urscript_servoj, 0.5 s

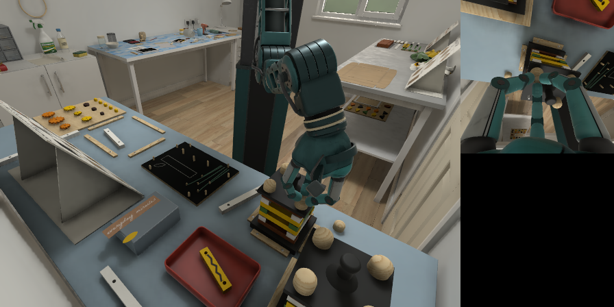R joints -14 30 83 22 -86 149, 537 154 165, -12 -4 -99, -64 -76 11, 9, tips 0 -14 152, 11 6 152, -10 6 152. Torso joints 798. Base. Camera 899 75 501, -80 -17 -58, -23 97 3
servoj([-0.2437, 0.5157, 1.4510, 0.3757, -1.5037, 2.6053])
rq_move(239)
set_thumb([0.000, -0.014, 0.152])
set_index([0.011, 0.006, 0.152])
set_middle([-0.010, 0.006, 0.152])
set_torso([0.798])
set_base([0.000, 0.000, 0.0000])

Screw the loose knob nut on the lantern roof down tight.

servoj([-0.1892, 0.7312, 1.0199, 0.7149, -1.9026, 1.6483])
rq_move(227)
set_thumb([0.000, -0.016, 0.152])
set_index([0.014, 0.008, 0.153])
set_middle([-0.015, 0.009, 0.152])
set_base([0.000, 0.000, 0.0005])
